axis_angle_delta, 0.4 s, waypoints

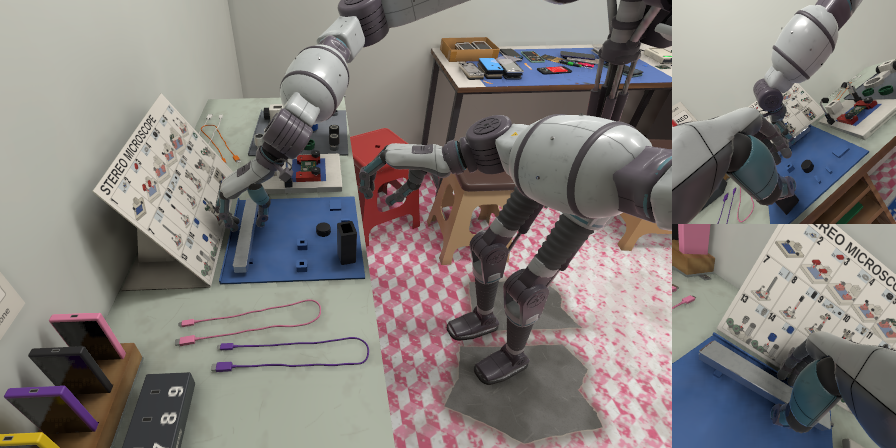R 848 -94 839, 0 -1 -100, 96 -28 0, 42, tips 21 27 153, 34 89 155, 9 89 155. L 558 43 948, 37 -21 -91, -79 45 -42, 30, tips 21 -33 153, 34 -83 155, 9 -84 155. Base. Camera 881 694 1478, -24 -72 -65, -95 32 -1

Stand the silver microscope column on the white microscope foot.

right position: 0.0 0.1 -0.6; rotation: 0.16 -0.96 0.23 0.2; gripper: 4.2; thumb: 0.0 0.0 0.0; index: 0.0 0.0 0.0; middle: 0.0 0.0 0.0
left position: 0.0 0.0 0.0; thumb: 0.0 0.1 0.1; index: 0.0 -0.1 0.0; middle: 0.0 -0.1 0.0
base: 0.0 0.0 0.0
